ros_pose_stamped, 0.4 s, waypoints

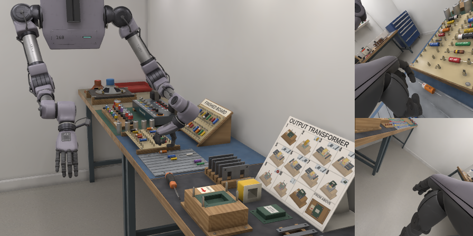R 621 -38 901, 0 -1 -100, 100 0 0, 96, tips 15 -12 123, 26 105 124, 5 106 125, -16 106 122, -40 102 103. L 314 375 848, -6 -7 -100, 38 92 -9, 13, tips 15 -27 109, 23 -66 110, 5 -44 74, -11 -40 66, -27 -38 59. Base. Camera 2176 -24 1516, -94 23 -27, 24 97 1
right_pose: {position: {x: 0.6208, y: -0.0383, z: 0.9009}, orientation: {x: 0.707, y: 0.707, z: -0.003, w: 0.005}}
right_gripper: {position: 0.0960}
right_thumb: {thumb_x: 0.0150, thumb_y: -0.0121, thumb_z: 0.1231}
right_index: {index_x: 0.0259, index_y: 0.1054, index_z: 0.1244}
right_middle: {middle_x: 0.0050, middle_y: 0.1063, middle_z: 0.1253}
right_ring: {ring_x: -0.0161, ring_y: 0.1062, ring_z: 0.1217}
right_little: {little_x: -0.0397, little_y: 0.1020, little_z: 0.1032}
left_pose: {position: {x: 0.3139, y: 0.3751, z: 0.8476}, orientation: {x: -0.195, y: -0.980, z: 0.042, w: 0.022}}
left_gripper: {position: 0.0134}
left_thumb: {thumb_x: 0.0153, thumb_y: -0.0266, thumb_z: 0.1086}
left_index: {index_x: 0.0227, index_y: -0.0664, index_z: 0.1096}
left_middle: {middle_x: 0.0050, middle_y: -0.0436, middle_z: 0.0740}
left_ring: {ring_x: -0.0113, ring_y: -0.0401, ring_z: 0.0658}
left_little: {little_x: -0.0270, little_y: -0.0375, little_z: 0.0593}
base: {forward: 0.0000, left: 0.0000, turn_left: 0.000}

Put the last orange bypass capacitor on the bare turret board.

right_pose: {position: {x: 0.6207, y: -0.0382, z: 0.9009}, orientation: {x: 0.707, y: 0.707, z: -0.003, w: 0.005}}
left_pose: {position: {x: 0.2928, y: 0.3761, z: 0.8189}, orientation: {x: -0.190, y: -0.981, z: 0.038, w: 0.021}}
left_gripper: {position: 0.0212}
left_thumb: {thumb_x: 0.0153, thumb_y: -0.0214, thumb_z: 0.1082}
left_index: {index_x: 0.0233, index_y: -0.0712, index_z: 0.1096}
left_middle: {middle_x: 0.0050, middle_y: -0.0434, middle_z: 0.0736}
left_ring: {ring_x: -0.0115, ring_y: -0.0398, ring_z: 0.0657}
left_little: {little_x: -0.0271, little_y: -0.0375, little_z: 0.0594}
base: {forward: -0.0002, left: 0.0000, turn_left: 0.000}
